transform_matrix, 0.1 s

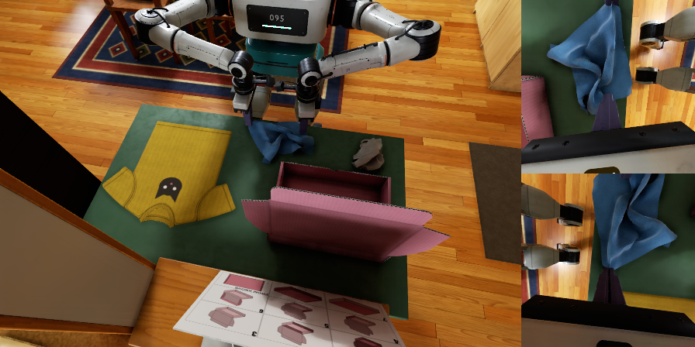R 392 -56 37, 0 1 -100, 100 0 0, 2. L 394 142 41, 0 0 -100, -99 -17 0, 0. Base. Camera 1058 180 903, -46 -15 -87, -22 97 -5
right matrix: -0.002 1.000 -0.001 0.392 1.000 0.002 0.006 -0.056 0.006 -0.001 -1.000 0.037; gripper: 0.002
left matrix: 0.172 -0.985 -0.002 0.394 -0.985 -0.172 0.004 0.142 -0.004 0.001 -1.000 0.041; gripper: 0.000
base: 0.000 0.000 0.000

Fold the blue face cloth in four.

right matrix: -0.003 1.000 -0.001 0.392 1.000 0.003 0.006 -0.056 0.006 -0.001 -1.000 0.037; gripper: 0.000
left matrix: 0.172 -0.985 -0.003 0.394 -0.985 -0.172 0.004 0.143 -0.004 0.002 -1.000 0.045
